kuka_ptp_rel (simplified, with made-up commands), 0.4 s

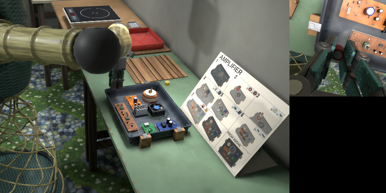R joints 112 47 62 131 95 72 -110, 542 -136 100, -1 1 -100, 16 -99 -1, 18. Torso joints 604. Base. Camera 365 -1292 822, 22 80 -55, 98 -21 8

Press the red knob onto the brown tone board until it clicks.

PTP_REL {A1 -0.61, A2 6.20, A3 -3.25, A4 -1.59, A5 -2.67, A6 -0.28, A7 -7.71}
GRIP(0.1)
